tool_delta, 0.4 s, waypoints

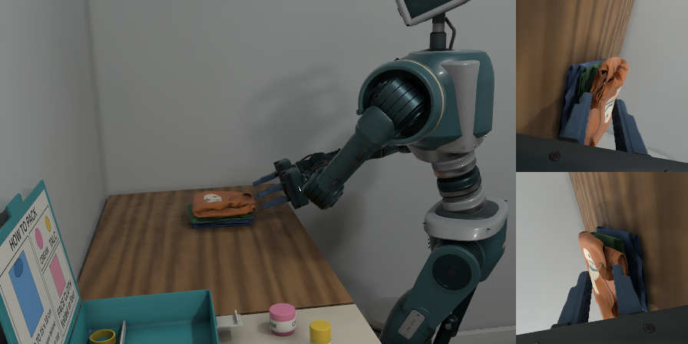R -15 505 1797, -94 31 -14, 31 95 3, 26. L 2 509 1684, -94 31 -13, -30 -95 -4, 26. Base. Camera 579, -1 24 97, 100 3 0

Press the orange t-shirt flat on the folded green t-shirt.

R500497477492500500500 L500503478508500500500 B500500500
